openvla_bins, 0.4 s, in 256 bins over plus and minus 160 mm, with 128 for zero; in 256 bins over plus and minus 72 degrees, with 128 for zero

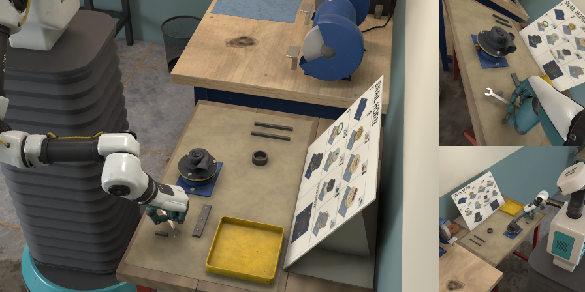R -115 175 1315, -2 77 64, 91 -25 34, 0, tips 18 36 106, 19 54 108, 6 45 63, -10 43 56, -22 42 51. Base. Camera 1010, 0 -76 -65

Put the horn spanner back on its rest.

125 128 129 129 151 146 0 128 128 128 128 128 128 128 128 128 128 128 128 128 128 128 128 128 128
